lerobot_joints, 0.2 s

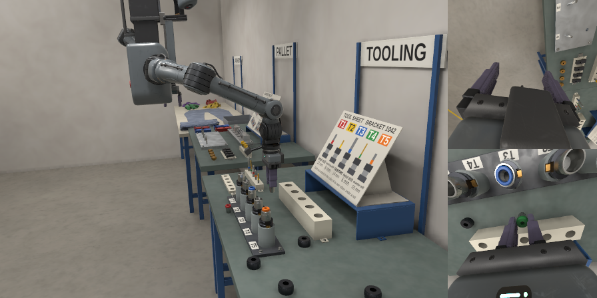R joints 82 70 -109 83 -63 1 103, 434 -529 968, 0 1 -100, 0 100 1, 24. L joints 45 142 -75 131 -56 16 154, 100 581 1165, 0 0 -100, 91 -41 0, 94. Torso joints 569. Base. Camera 59 -1796 1446, 15 96 -25, 98 -16 -5
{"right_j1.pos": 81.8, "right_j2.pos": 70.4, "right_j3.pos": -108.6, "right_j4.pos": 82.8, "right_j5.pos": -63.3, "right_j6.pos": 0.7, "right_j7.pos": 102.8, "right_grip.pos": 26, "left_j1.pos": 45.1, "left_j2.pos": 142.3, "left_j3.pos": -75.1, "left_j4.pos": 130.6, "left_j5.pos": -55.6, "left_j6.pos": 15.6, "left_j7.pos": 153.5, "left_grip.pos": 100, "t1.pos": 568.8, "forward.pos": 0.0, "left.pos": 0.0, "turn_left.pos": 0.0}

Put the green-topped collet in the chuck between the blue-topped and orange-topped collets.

{"right_j1.pos": 84.2, "right_j2.pos": 76.5, "right_j3.pos": -107.5, "right_j4.pos": 83.7, "right_j5.pos": -66.8, "right_j6.pos": 1.3, "right_j7.pos": 97.5, "right_grip.pos": 0, "left_j1.pos": 45.0, "left_j2.pos": 142.3, "left_j3.pos": -75.1, "left_j4.pos": 130.6, "left_j5.pos": -55.6, "left_j6.pos": 15.6, "left_j7.pos": 153.6, "left_grip.pos": 100, "t1.pos": 568.8, "forward.pos": 0.2, "left.pos": -0.2, "turn_left.pos": 0.0}
